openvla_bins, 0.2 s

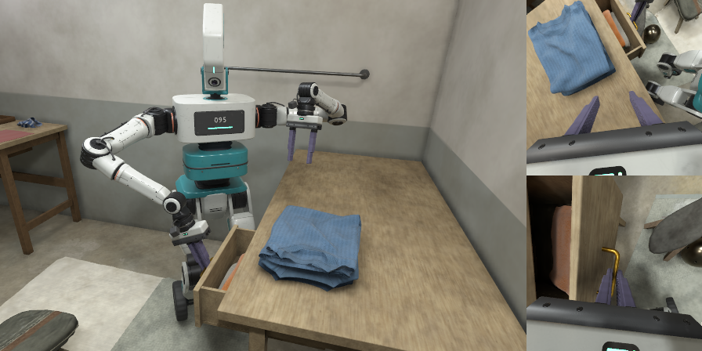R -196 320 1154, 36 89 27, -90 27 33, 10. L 140 -63 1272, -11 99 12, -82 -16 55, 71. Base. Camera 1432, 3 -92 -38

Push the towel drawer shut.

150 131 124 128 128 128 12 128 128 128 128 128 128 141 128 128 128
